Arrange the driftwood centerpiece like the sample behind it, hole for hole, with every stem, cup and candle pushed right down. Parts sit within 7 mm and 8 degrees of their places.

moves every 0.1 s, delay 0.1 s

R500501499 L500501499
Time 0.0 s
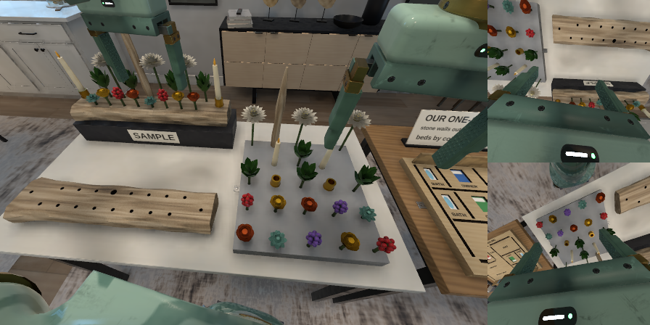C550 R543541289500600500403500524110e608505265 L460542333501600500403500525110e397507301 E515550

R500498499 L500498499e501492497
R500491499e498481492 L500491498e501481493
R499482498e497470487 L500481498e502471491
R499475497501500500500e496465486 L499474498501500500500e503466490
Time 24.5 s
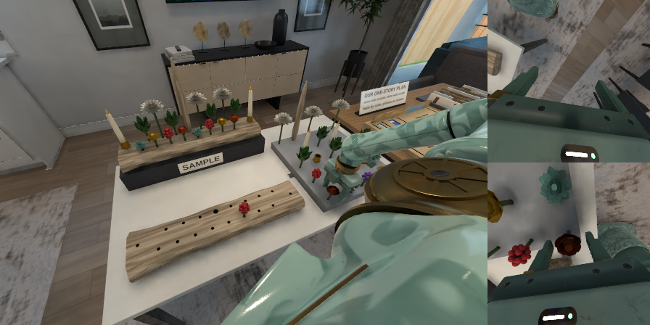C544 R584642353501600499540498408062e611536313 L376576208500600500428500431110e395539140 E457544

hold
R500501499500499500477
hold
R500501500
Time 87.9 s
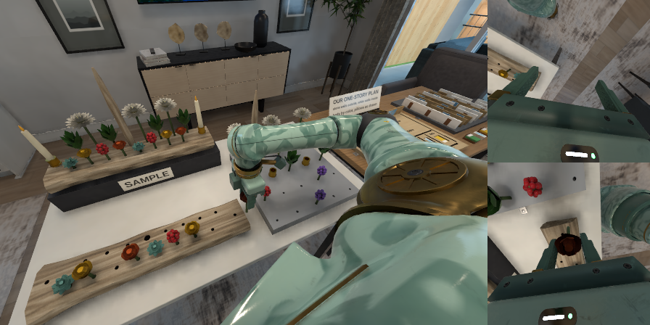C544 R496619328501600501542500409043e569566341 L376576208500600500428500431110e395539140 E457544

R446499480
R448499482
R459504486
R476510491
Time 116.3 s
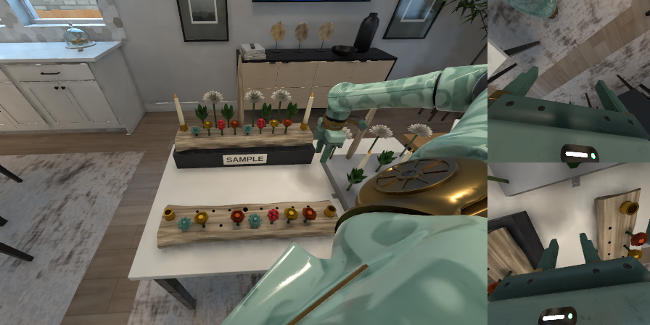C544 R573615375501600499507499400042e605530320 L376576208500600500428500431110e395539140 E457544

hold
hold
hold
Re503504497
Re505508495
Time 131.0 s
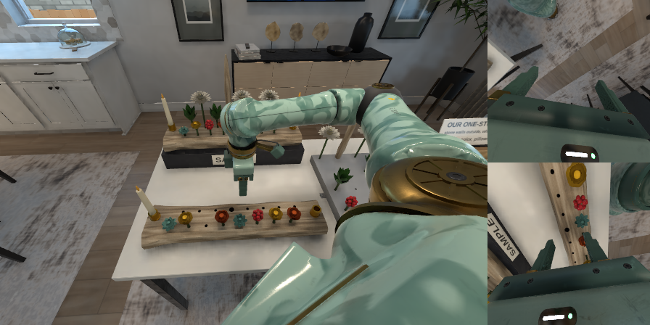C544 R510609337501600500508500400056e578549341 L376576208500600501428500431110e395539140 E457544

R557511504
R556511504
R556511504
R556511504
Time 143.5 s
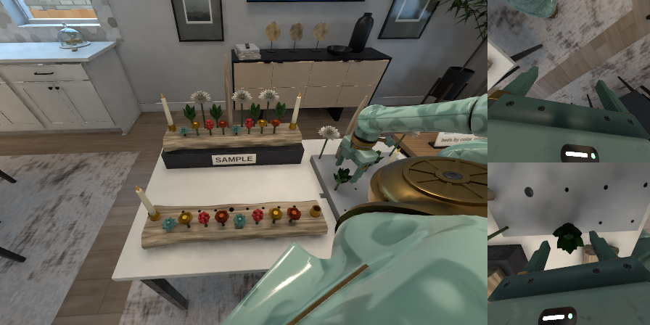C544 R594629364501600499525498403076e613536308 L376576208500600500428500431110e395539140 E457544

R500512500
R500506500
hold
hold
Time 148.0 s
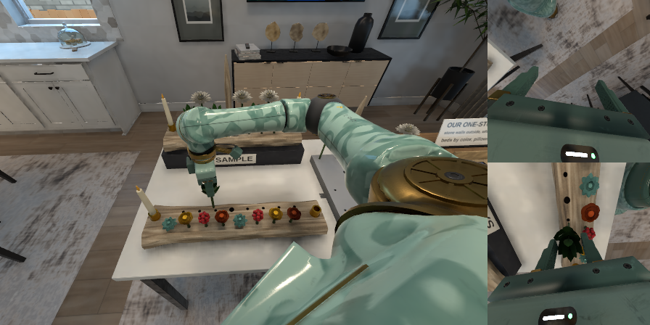C544 R478615339501600501524501403045e548559347 L376576208500600500428500431110e395539140 E457544

R500517500
R500518500
R500518500
R501518500
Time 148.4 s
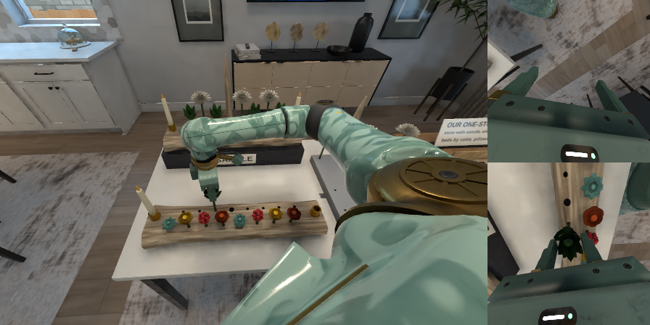C544 R478622339502600501524500403045e548562346 L376576208500600500428500431110e395539140 E457544

R500515500
R500512500
hold
hold
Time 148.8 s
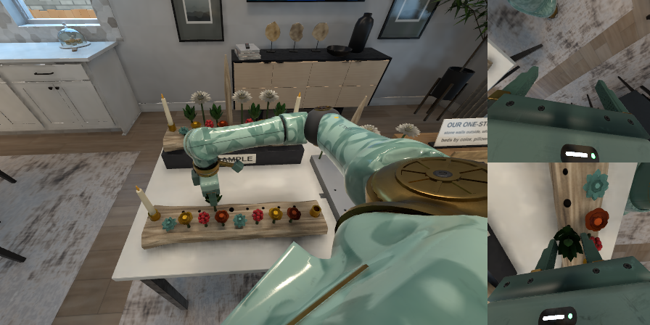C544 R478627339502600501524501403045e548565345 L376576208500600500428500431110e395539140 E457544

hold
R500501500500500500527
hold
hold
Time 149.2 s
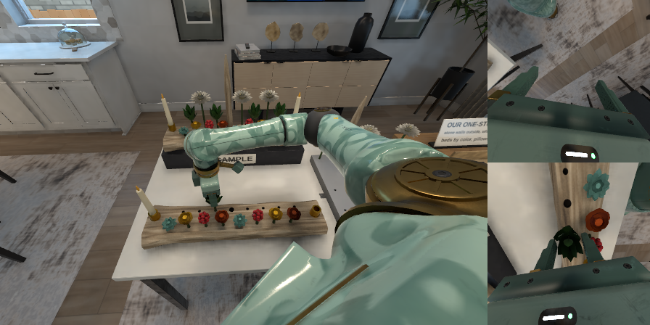C544 R478627339502600501524501403072e548565345 L376576208500600500428500431110e395539140 E457544

hold
R501497499
R501491500
R500482500
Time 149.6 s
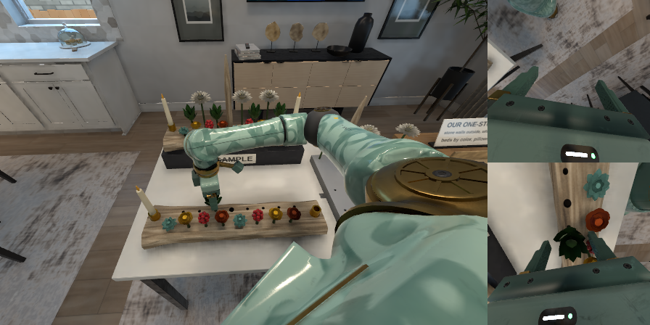C544 R478626339502600501524500403072e548564346 L376576208500600500428500431110e395539140 E457544

R500474500
R504470500500499500500
R511471501
R525479503500497500500
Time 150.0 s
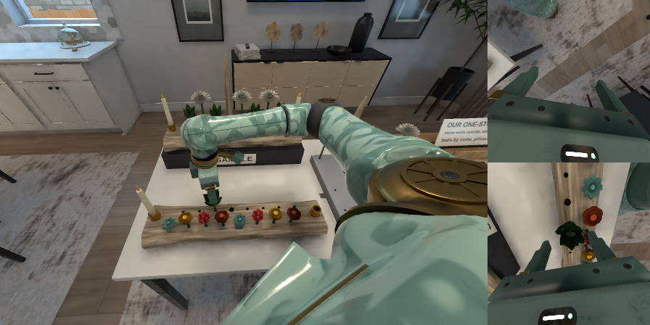C544 R479615339501600501525501403072e551557347 L376576208500600500428500431110e395539140 E457544

R542491505500495500500
R553499507499494500500
R556502507499494500500
R556501507500494499500
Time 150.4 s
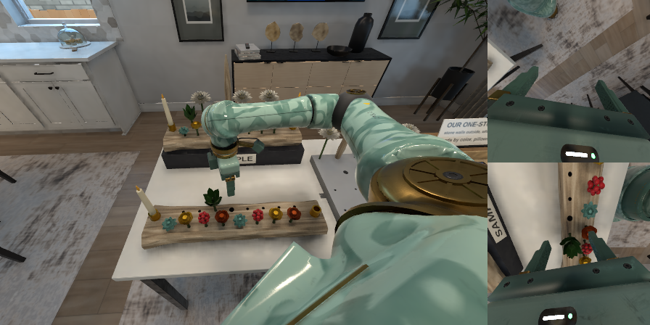C544 R499611342501600500532500405072e570553344 L376576208500600501428500431110e395539140 E457544

R556501506500493499500
R556501506500493499500
R556502507500494500500
R555502507500494500500
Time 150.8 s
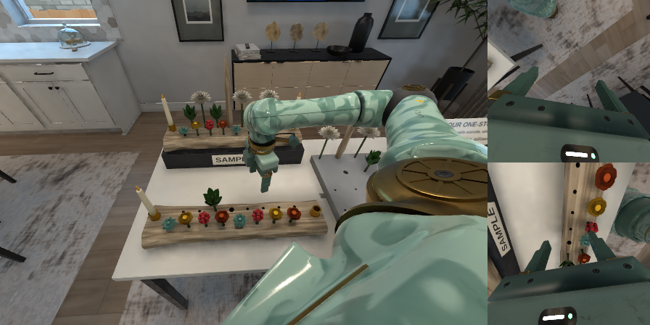C544 R519611344501600500540500408072e592545333 L376576208500600501428500431110e395539140 E457544

R555501507500494499500
R556501506500493499500
R556501507500493500500e531478461
R554501507500494500500
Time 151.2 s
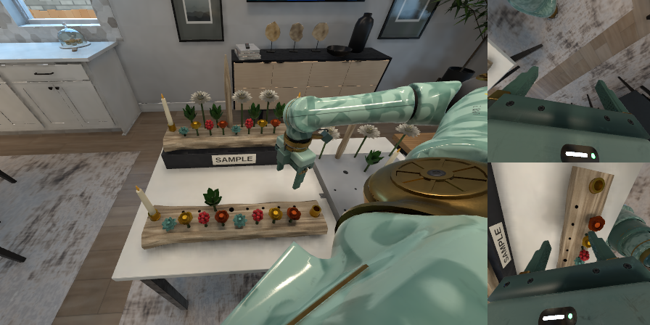C544 R542611346502600500549499413072e607535318 L376576208500600501428500431110e395539140 E457544

R551501506500494500500
R543501505500495499500
R530501503500496499500
R517501502
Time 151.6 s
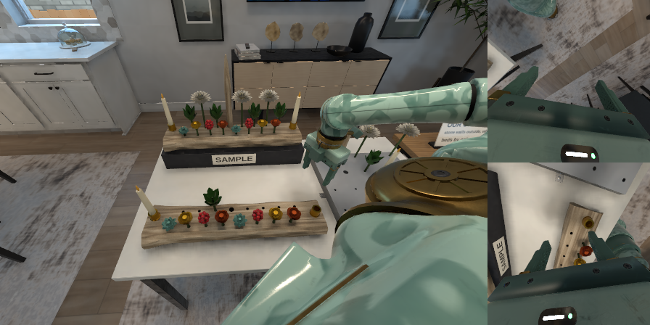C544 R563611348502600500556499417072e614529307 L376576208500600501428500431110e395539140 E457544

hold
R501502501500500500500
R500502500
hold
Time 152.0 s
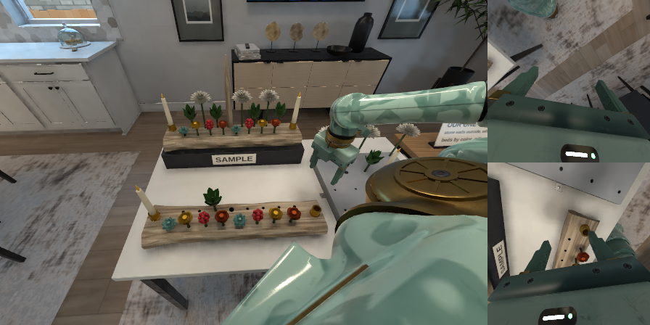C544 R565611349501600499556499417072e614529306 L376576208500600500428500431110e395539140 E457544

B499499500
B498495500
B495490500
B492485500
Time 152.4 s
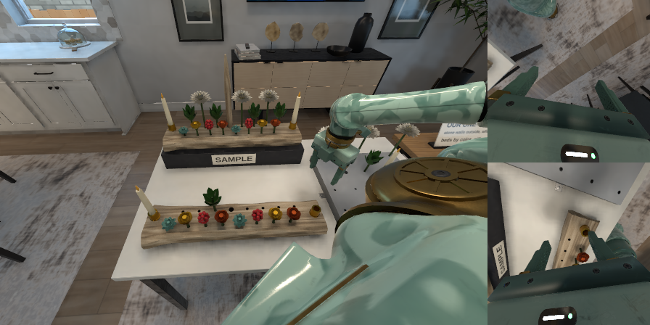C544 R565610349502600500556499417072e615529306 L376576208500600501428500431110e396539140 E457544

B489480500
B486475500
B484471500
B482467500
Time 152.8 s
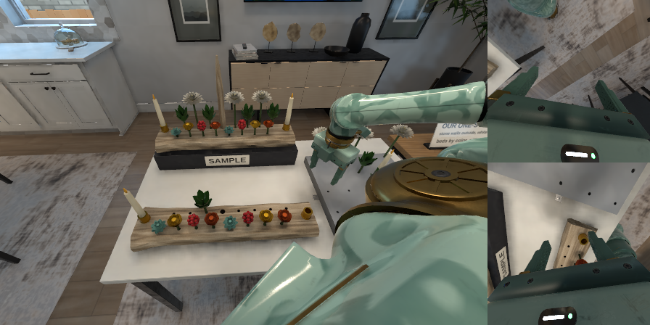C544 R565611349502600500556499417072e616529306 L376576208500600501428500431110e397539140 E457544

B481464500
B479461500
B478459500
B478458500
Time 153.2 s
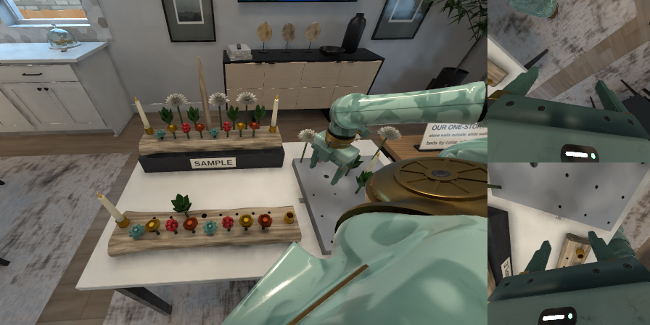C544 R565611348502600499556499417072e617529306 L376576208500600500428500431110e398539141 E457544

B478458500
B478458500
R500501500 B478459500
B479461500
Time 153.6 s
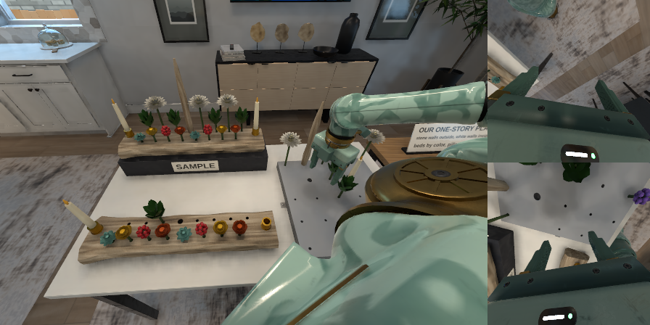C544 R565611348502600499556499417072e614529306 L376576208500600500428500431110e395539140 E457544

B480464500
B482467500
B484470500
B486474500
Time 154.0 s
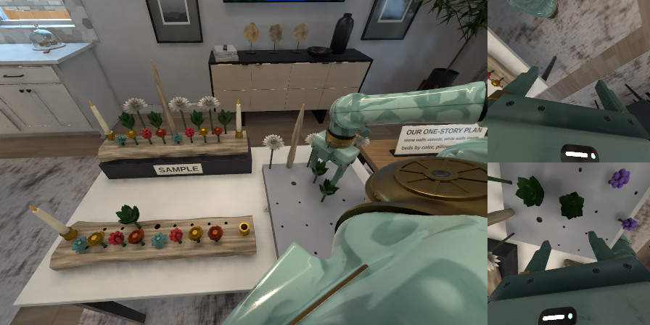C544 R564611349501600499556499417072e615529306 L376576208500600500428500431110e396539140 E457544

B488478500
B491483500
B494489500
B497494500
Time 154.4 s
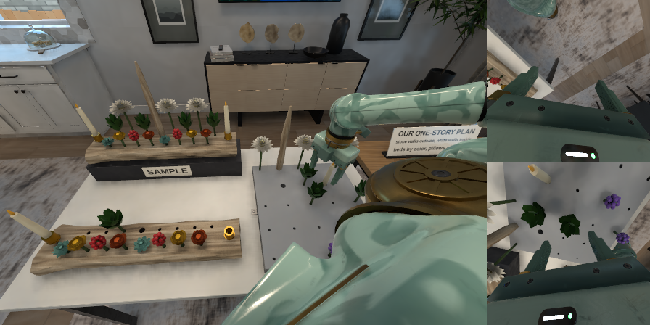C544 R564611349501600499556499417072e614529306 L376576208500600500428500431110e395539140 E457544

hold
hold
hold
hold
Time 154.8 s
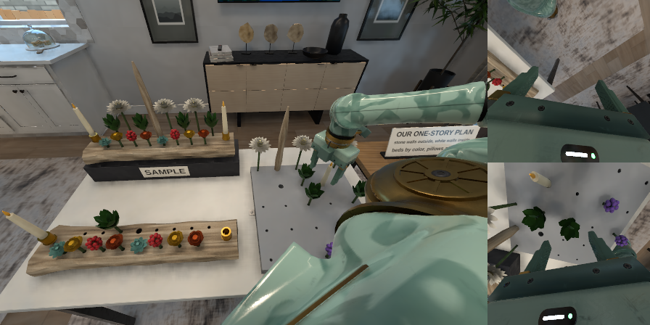C544 R565611349502600499556499417072e614529306 L376576208500600500428500431110e395539140 E457544

R501502500500500500504
R501508500
R501514500
R500518500
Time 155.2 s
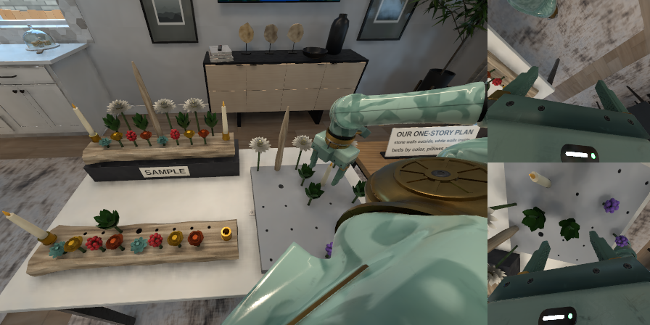C544 R565612349502600499556499417076e614529307 L376576208500600501428500431110e395539140 E457544

R501517500
R501511500
hold
hold
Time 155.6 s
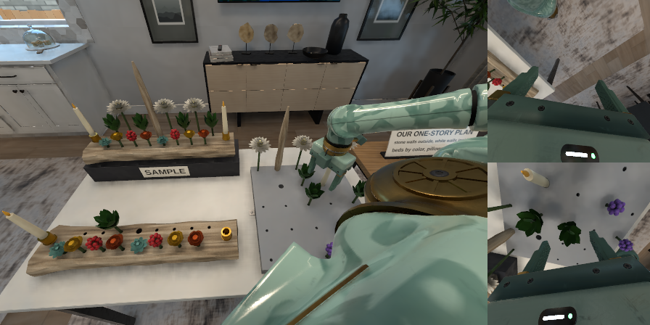C544 R565618349502600499556499417076e613530308 L376576208500600501428500431110e395539140 E457544

hold
R497515498
R495529497
R495534497
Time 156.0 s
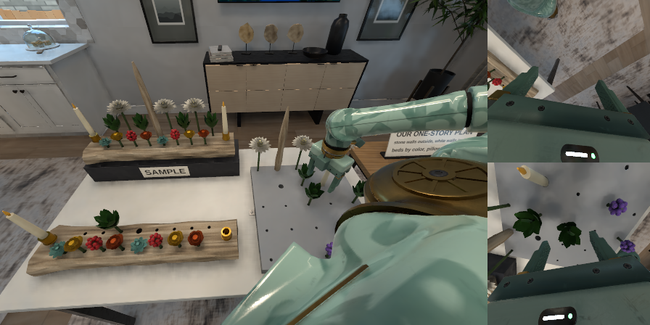C544 R564625348502600499556498417076e612532311 L376576208500600501428500431110e395539140 E457544

R497529498
R499520499
R500512500
hold
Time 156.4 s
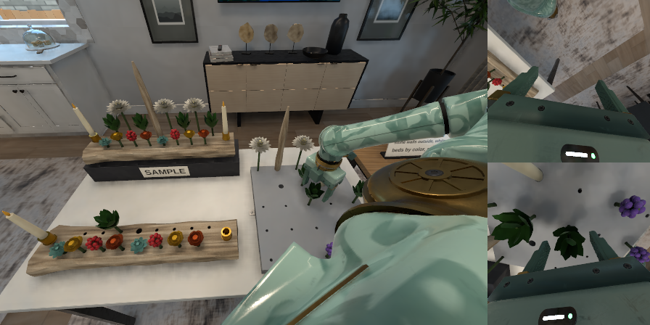C544 R563632348502600499556499417076e609535315 L376576208500600501428500431110e395539140 E457544

hold
hold
R500501499500500500466
hold
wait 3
